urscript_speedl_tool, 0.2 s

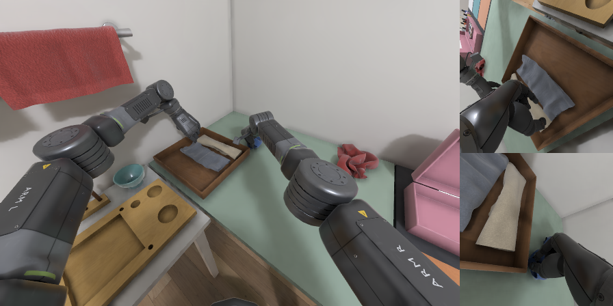R 87 465 578, 26 95 15, -49 -1 87, 0, tips 15 40 125, 17 54 126, 7 43 66, -9 40 59, -21 39 53. L -190 400 565, -3 86 51, -72 -37 58, 21, tips 15 -22 124, 15 -72 126, 7 -44 75, -10 -40 66, -21 -39 60. Base. Head 12 32. Camera 1261, -2 66 75, 100 3 0

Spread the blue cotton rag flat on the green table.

speedl(in_tool([-0.009, 0.005, -0.024, -0.03, 0.00, 0.01]), a=5) # right
rq_move(255) # right
set_thumb([0.001, 0.040, -0.019]) # right
set_index([0.006, -0.039, -0.021]) # right
set_middle([0.000, 0.000, -0.007]) # right
set_ring([0.000, 0.000, 0.000]) # right
set_little([-0.002, 0.005, -0.004]) # right
speedl(in_tool([-0.003, -0.006, -0.015, 0.03, 0.08, -0.10]), a=5) # left
rq_move(215) # left
set_thumb([0.000, -0.020, 0.000]) # left
set_index([0.000, 0.024, 0.002]) # left
set_middle([0.000, 0.000, 0.000]) # left
set_ring([0.000, 0.000, 0.000]) # left
set_little([0.000, 0.000, 0.000]) # left
set_base([0.000, 0.000, 0.00])
set_head([0.00, 0.00])
